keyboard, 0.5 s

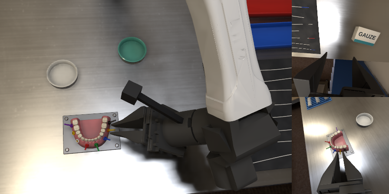R 5 526 141, -68 73 7, 9 -2 100, 12. L 581 449 174, 2 100 2, 100 -2 0, 75. Camera 564, 10 93 36, 99 -11 0

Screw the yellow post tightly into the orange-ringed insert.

R> f1 s1 k5 e5 x12
